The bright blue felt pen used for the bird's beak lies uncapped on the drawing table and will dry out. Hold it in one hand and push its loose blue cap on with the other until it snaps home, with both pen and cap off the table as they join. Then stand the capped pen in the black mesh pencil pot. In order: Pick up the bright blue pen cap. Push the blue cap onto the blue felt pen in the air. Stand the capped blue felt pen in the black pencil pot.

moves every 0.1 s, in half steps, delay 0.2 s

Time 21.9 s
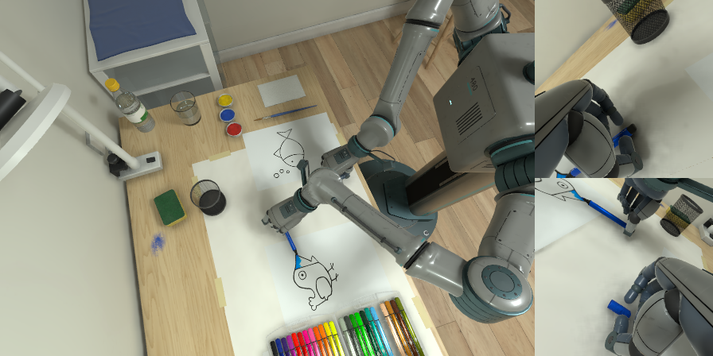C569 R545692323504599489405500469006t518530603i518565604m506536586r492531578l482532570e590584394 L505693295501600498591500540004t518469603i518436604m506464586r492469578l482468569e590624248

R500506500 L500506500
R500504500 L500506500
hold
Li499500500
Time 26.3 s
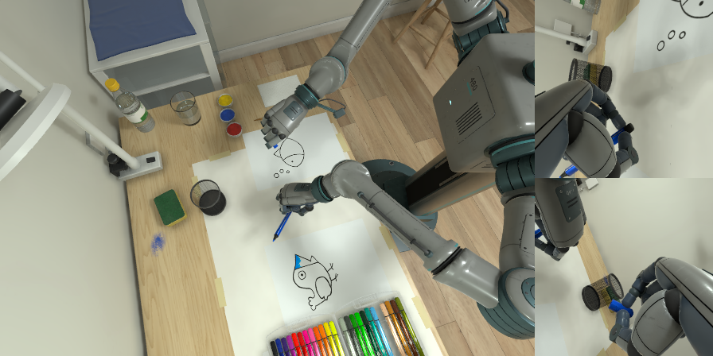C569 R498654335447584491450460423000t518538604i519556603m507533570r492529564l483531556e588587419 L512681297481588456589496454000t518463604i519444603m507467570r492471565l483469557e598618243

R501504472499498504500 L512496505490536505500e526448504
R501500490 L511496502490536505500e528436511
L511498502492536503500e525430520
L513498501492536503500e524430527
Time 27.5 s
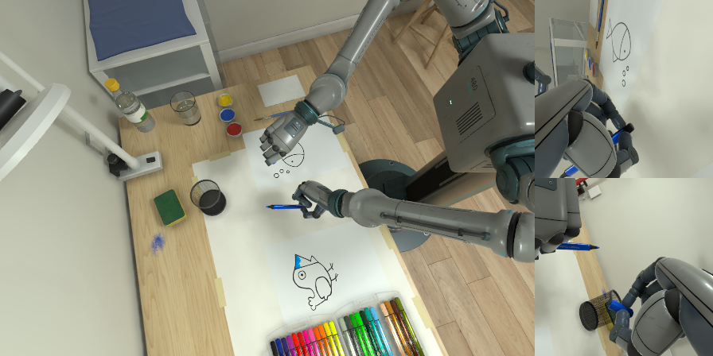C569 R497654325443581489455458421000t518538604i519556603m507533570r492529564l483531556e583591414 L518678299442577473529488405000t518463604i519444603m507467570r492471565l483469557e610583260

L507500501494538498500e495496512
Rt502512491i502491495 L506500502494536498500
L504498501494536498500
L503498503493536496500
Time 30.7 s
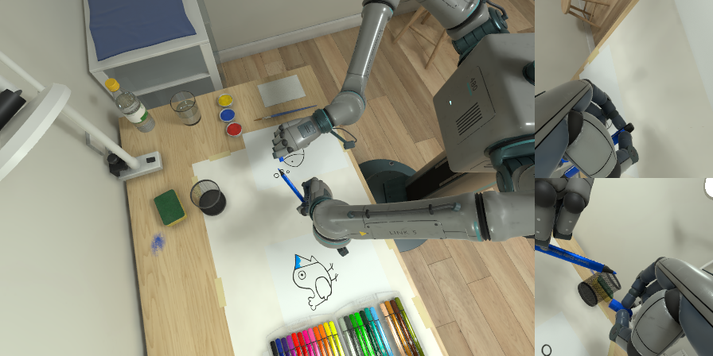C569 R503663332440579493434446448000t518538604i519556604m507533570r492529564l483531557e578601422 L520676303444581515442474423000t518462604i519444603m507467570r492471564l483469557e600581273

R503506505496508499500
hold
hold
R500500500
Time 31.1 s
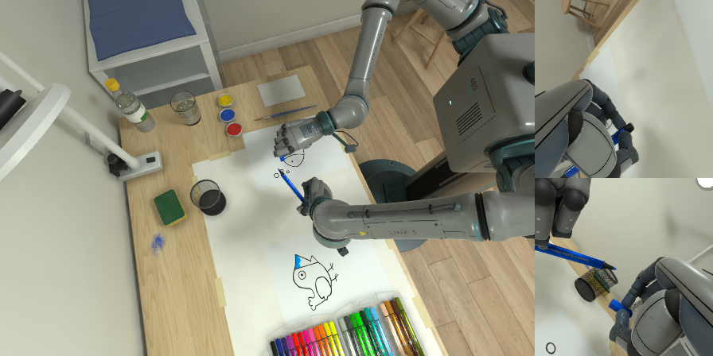C569 R504664333439579494431444455000t518538604i519556604m507533570r492529564l483531557e577602421 L520676303444581515442474423000t518462604i519444603m507467570r492471564l483469557e600581273

hold
R498500499
R494492495504494498500
R487484491508488499500
R484480488511482496500
R485482487514478496500t503520483i503484489
R485482487514478496500
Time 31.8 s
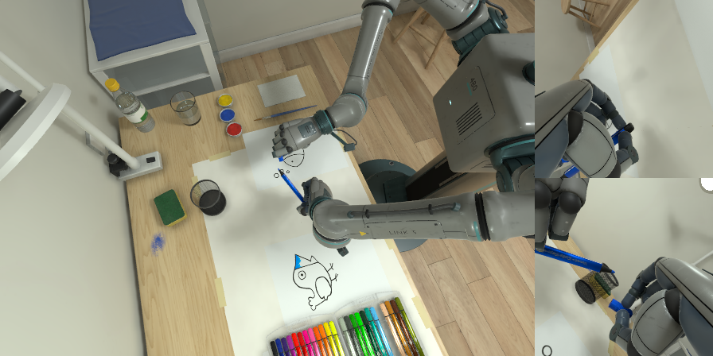C569 R503662332440580494433445450000t518538604i519556604m507533570r492529564l483531557e578601421 L520676303444581515442474423000t518462604i519444603m507467570r492471564l483469557e600581273

R488484487515478495500
R491486486515476495500
R491486486514476496500
R492488488511480496500
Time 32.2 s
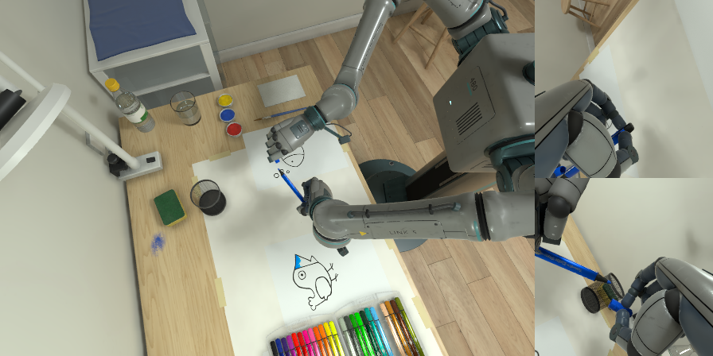C569 R500659329444582494440454434000t518538604i520556604m507533570r492529564l483531557e580596418 L520676303444581515442474423000t518462604i519444603m507467570r492471564l483469557e600581273

R495490488510484495500
R498494485508488497500
R500496484504492498500
R499498492
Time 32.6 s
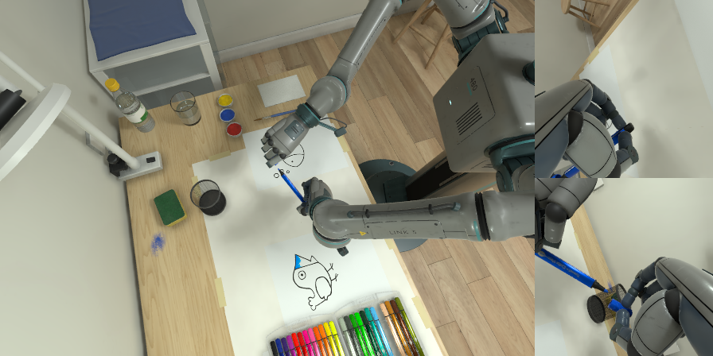C569 R498657326447585493450463422000t518538604i520556604m507533570r492529564l483531557e584589411 L520676303444581515442474423000t518462604i519444603m507467570r492471564l483469557e600581273

R498500499500500500500
hold
hold
R503500500497502500500
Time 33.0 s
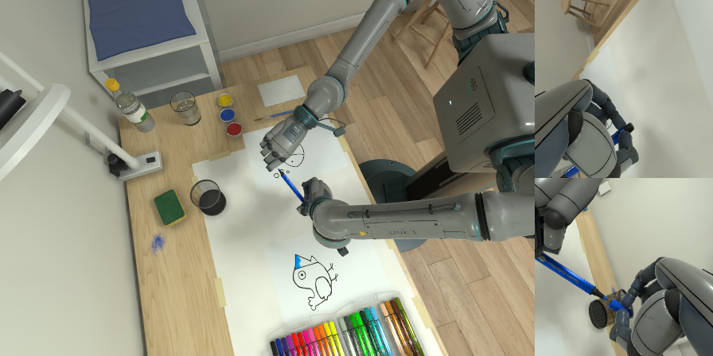C569 R498656324448585493453465419000t518538604i520556604m507533570r492529564l483531557e585588407 L520676303444581515442474423000t518462604i519444603m507467570r492471564l483469557e600581273

R504500498496506502500
R504502498496506502500
R505502497497506500500
R505502494497504500500
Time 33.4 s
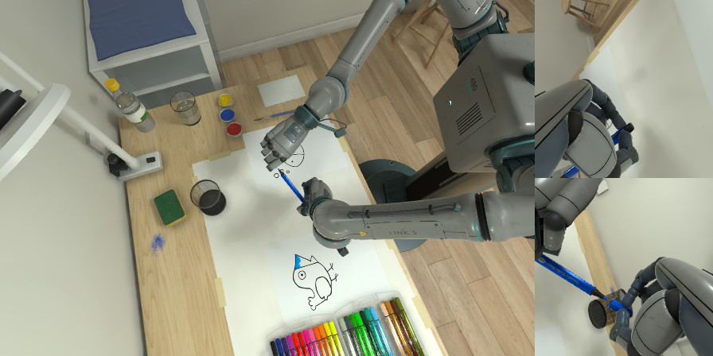C569 R498656323447585493451463421000t518538604i520556604m507533570r492529564l483531557e584589409 L520676303444581515442474423000t518462604i519444603m507467570r492471564l483469557e600581273

R507506492497500497500
R508510494
R507508492497500497500
R508508491495500496500
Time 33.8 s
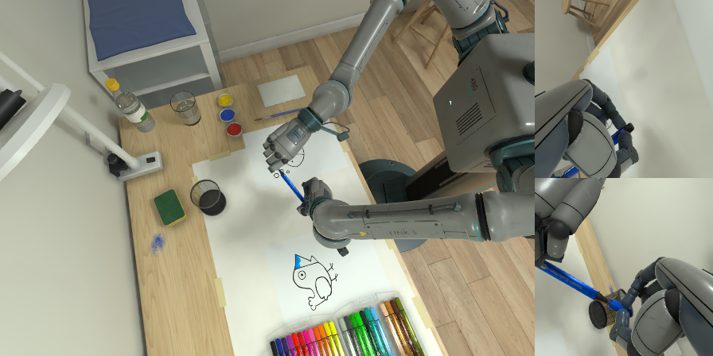C569 R500657322448585492449461423000t518538604i520556604m507533570r492529564l483531557e583590410 L520676303444581515442474423000t518462604i519444603m507467570r492471564l483469557e600581273

R508506491
R508508491498498496500
R508508491
R508508494498500499500
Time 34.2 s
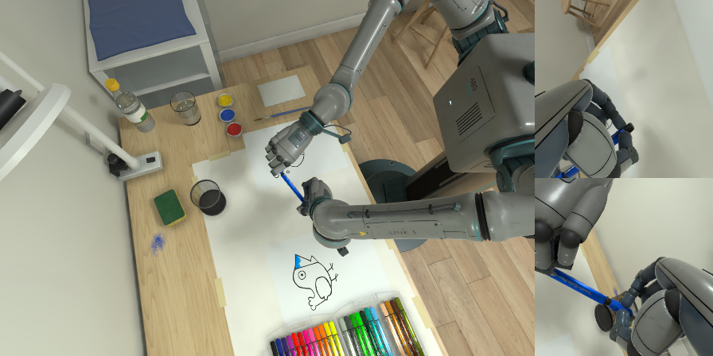C569 R501659320450586490448461424000t518538604i520556604m507533570r492529564l483531557e582592410 L520676303444581515442474423000t518462604i519444603m507467570r492471564l483469557e600581273

R509508492 L499498502
R511508491
R512510486
R513510485 L495494503502500501500
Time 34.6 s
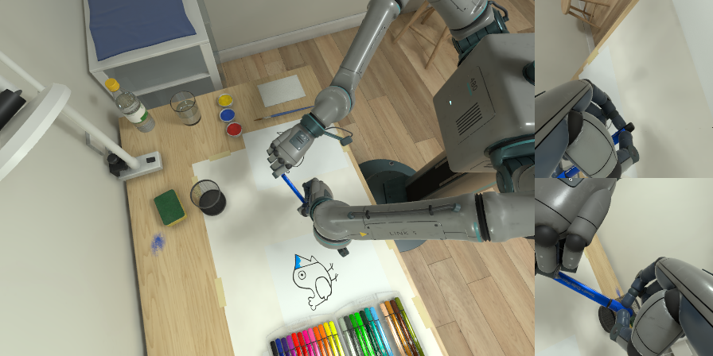C569 R502660319451586489448461424000t518538604i520556604m507533570r492529564l483531557e581593410 L521677302444582515441474423000t519462604i519444603m507467570r492471564l483469557e600581273

R515512486
hold
hold
hold
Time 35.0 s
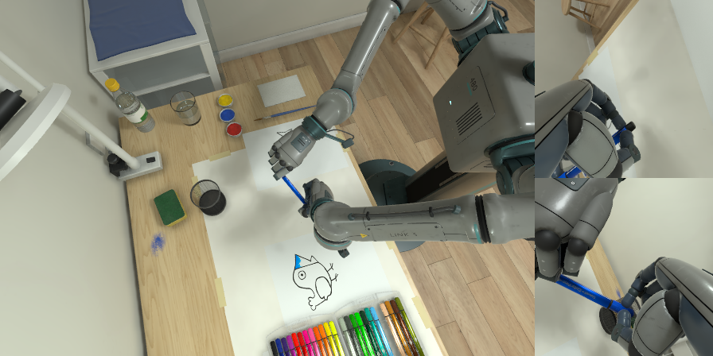C569 R503660318450586489448460424000t516539604i520556604m507533570r492529564l483531557e581593410 L521677302444581516441474423000t521462604i519444603m507467570r492471564l483469557e600581272

R505506497e502494494 L493492505
R502500501
R496496505502500501500
R495494506503500503500
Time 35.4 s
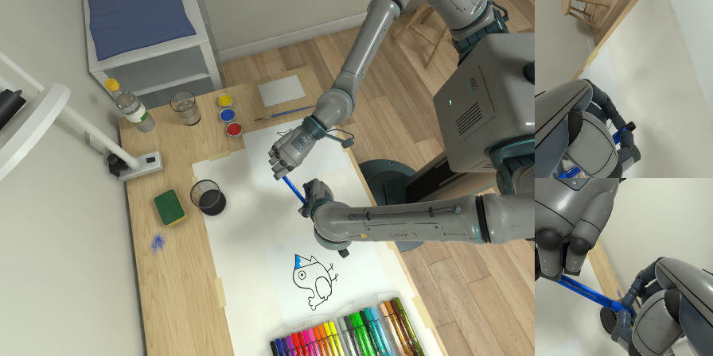C569 R503660319451586489448461424000t517539604i520556604m507533570r492529564l483531557e581593410 L521677302444581516441474423000t521462604i519444603m507467570r492471564l483469557e600581272

R495496506
R496496505t505520483
hold
R497498503
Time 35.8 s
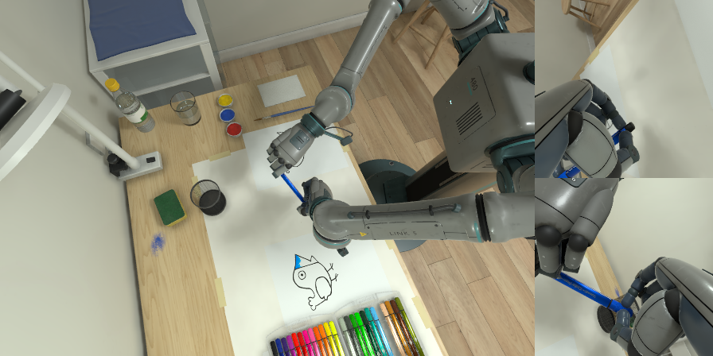C569 R502659320450586490448461424000t518538604i520556604m507533570r492529564l483531557e582592410 L520676303444581516442474423000t519462604i519444603m507467570r492471564l483469557e600581272

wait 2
R501500498 Lt501484489i503513492r500500499
R503502497 Lt500494497i501504498l501500500
Lt500501500i500499500r499500500l499500500
Lt500503501i499497500r499500500l499500500
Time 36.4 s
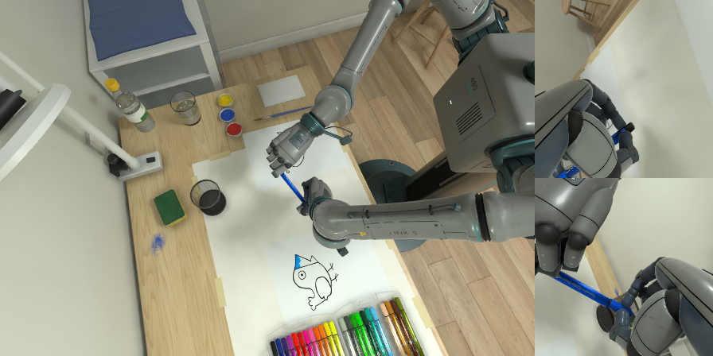C569 R502659320450586490448461424000t519538604i520556604m507533570r492529564l483531557e582591410 L520676303444581515442474423000t519462604i519444603m507467570r492471564l483469557e600581273

Lt500505500i499495501r499500500l500500501
Lt499513499i498486501m500500506r500500503l500499504
Lt498512499m500499505r500498509l501500506
L501498498t499507500i499492500m499498511l500499510
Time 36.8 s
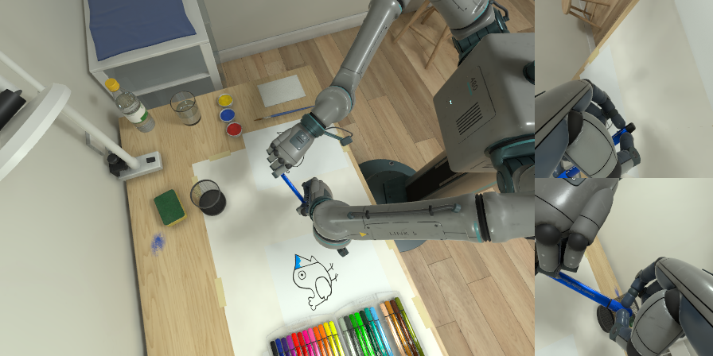C569 R502659320450586490448461424000t519538604i520556604m507533570r492529564l483531557e582592410 L520676303444581515442474423000t519465605i519441604m507467570r491471565l482469557e600581273

L509490492t499501500m499497509r500499505l500500506
L517480480i500501500m499497508r500499503l500499504
L519476466493506502500m500499505r500499503l500499502
R498498499500498500500 L513478455486512504500m500499504r500499503l500499502e520484510
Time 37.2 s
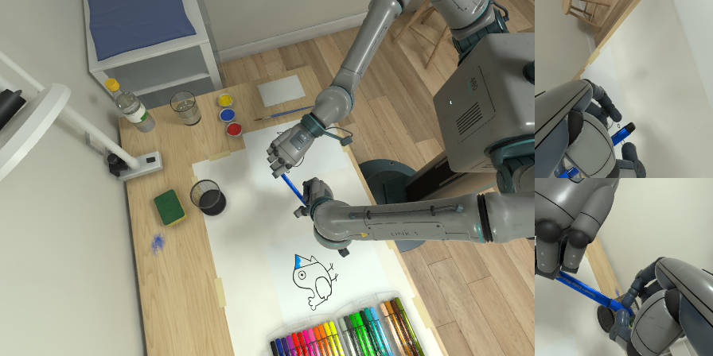C569 R502659320450586490448461424000t519538604i520556604m507533570r492529564l483531557e582592410 L521675302444581516442474423013t518475605i517429605m506466580r491470573l482469565e601580272

R487490499503492503500 L503484454481514507500l500499502
R472478499509486505500 L497488455475516507500m500499502r500500502l500500504
R461468495512480508500 L493490454475518507500
R457460494513476509500 L491492452478518507500l500500501
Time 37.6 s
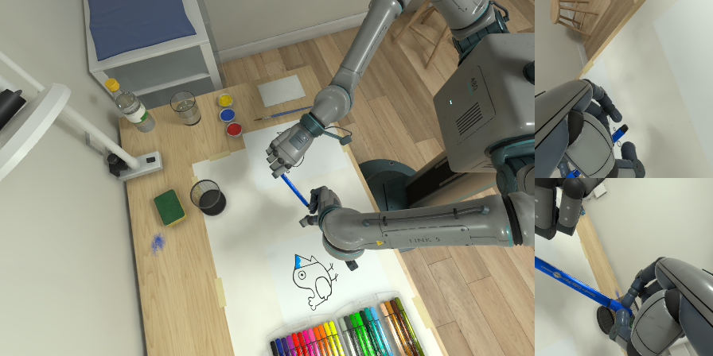C569 R501658319449586490451461422000t519538604i520556604m507533570r492529564l483531557e582591409 L524671293442580513437466430013t517475604i517430605m506464586r491469576l482468567e606577273

R454458494518474510500 L490496454481516507500l500500501
R453456496521476513500 L489496458482512505500
R454458494522480517500 L491498462486510504500
R456462493521484521500 L491498471490506502500
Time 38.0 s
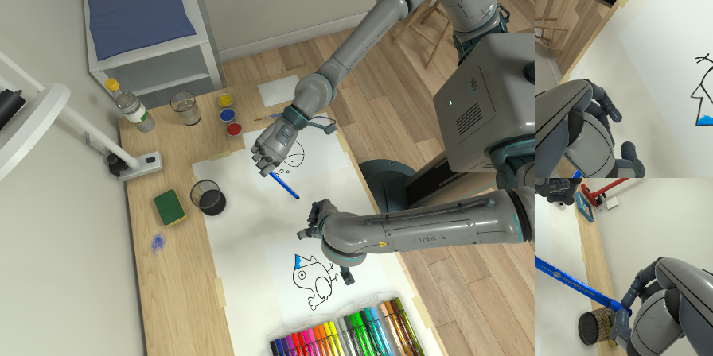C569 R492651318446583490467468411000t519538604i520556604m507533570r492529564l483531557e587586394 L522669283438578507432451446013t517475604i517430605m506464586r491469578l482468570e606576275

R456464493520488526500 L495498482
R458468493519492527500e488520487 L498500496499500502500
R463472494516496530500 L500500500
R461474495513500533500
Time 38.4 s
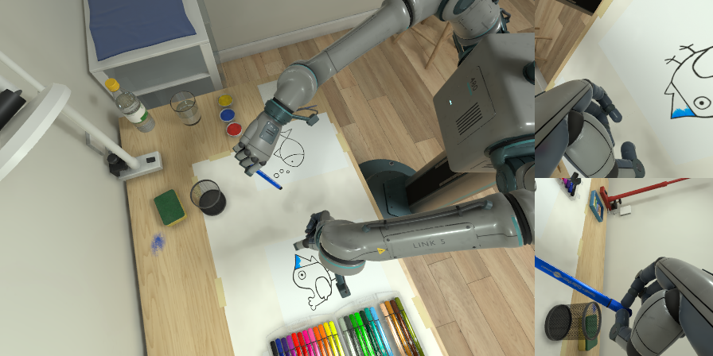C569 R482641317434575496483480403000t519538604i520556604m507533570r492529564l483531557e588589383 L520669276437578505430446453013t517475604i517430605m506464586r491469578l481468570e605577275

R466480494509500535500
R467482492508500536500
R467486495506502535500
R468488494505502537500
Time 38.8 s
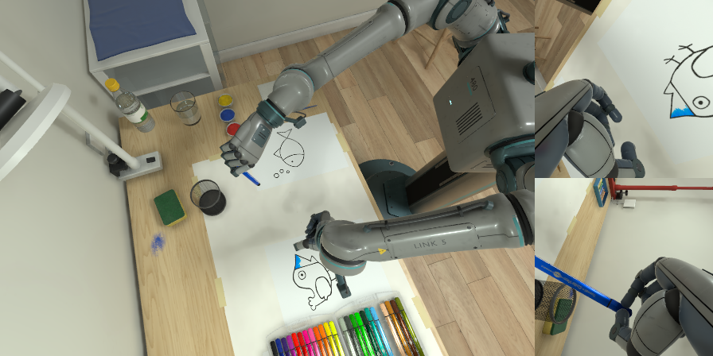C569 R473635316419558501489487401000t519538604i520556604m507533570r492529564l483531557e585593383 L520669276437577505430446453013t517475604i517430605m506464586r491469578l481468570e605577275

R470492492504502535500
R468492494502502534500e451566547
R470494492501500533500
R467498498500500530500
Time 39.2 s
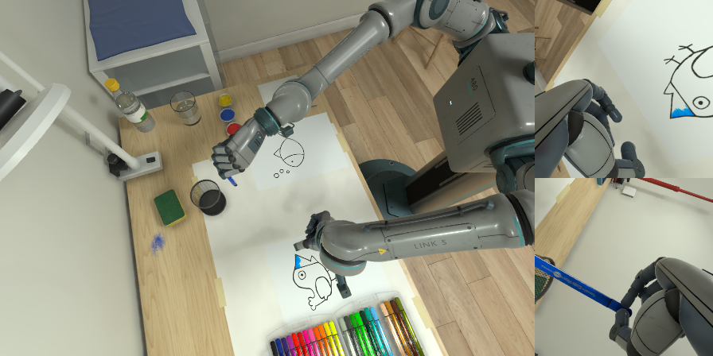C569 R466632315406535505490489401000t519538604i520556604m507533570r492529564l483531557e578600389 L520668276437577505430446453013t517475604i517430605m506464586r491469578l481468570e605577275

R469502496501500520500e475570504
R473508495501500511500e484560491
R484508497e492534491
R494504498 Le498498509
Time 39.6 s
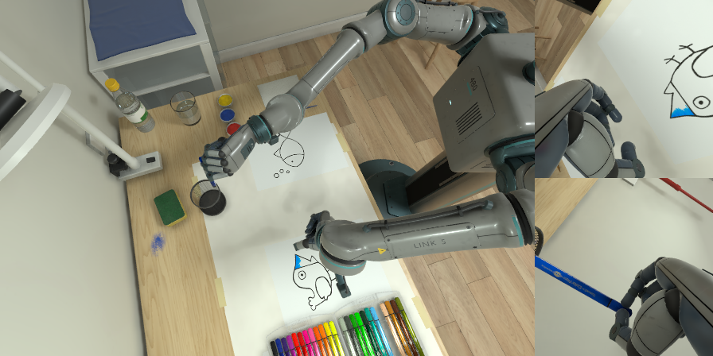C569 R459630314401516507492488401000t519538604i520556604m507533570r492529564l483531557e570615394 L520668277437577505430446453013t517475604i517430605m506464586r491469578l481468570e605577275

hold
hold
L500500500
hold
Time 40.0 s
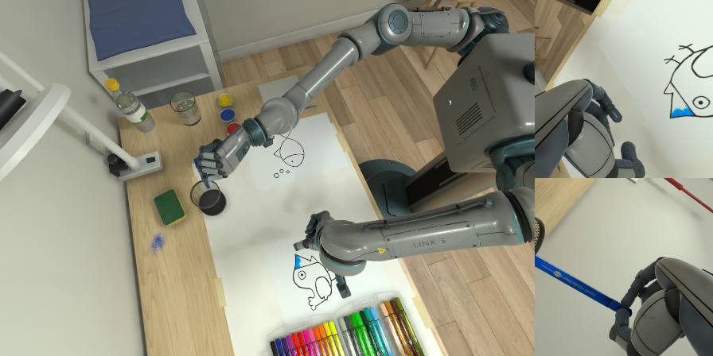C569 R456631314401514506492488401000t519538604i520556604m507533570r492529564l483531557e570619393 L520668276437577505430446453013t517475604i517430605m506464586r491469578l481468570e605576276

R500508497500498500500
R498524493500498503500
R497540492502498504500
R494548495
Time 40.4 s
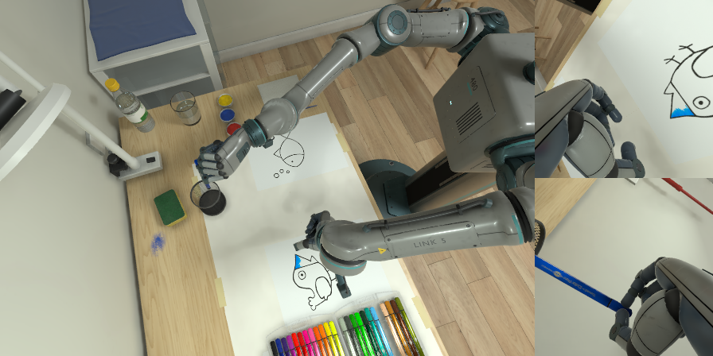C569 R457632313401513505493488401000t519538604i520556604m507533570r492529564l483531557e569620393 L520668276437577505430446453013t517475604i517430605m506464586r491469578l481468570e605576276

R495546496500500503500
R497548495
R494550498
R495550496
